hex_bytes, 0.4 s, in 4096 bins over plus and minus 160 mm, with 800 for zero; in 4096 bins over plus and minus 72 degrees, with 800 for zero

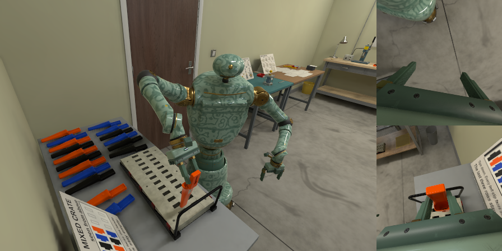R 44 497 497, 40 80 -46, -76 0 -65, 35. L 590 888 915, 0 100 0, 99 0 16, 110. Base. Camera 1515, 3 49 87, 100 -6 0

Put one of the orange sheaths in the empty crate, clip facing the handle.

7EF82D87C7EB80180DC5E800800800800800800000800800800
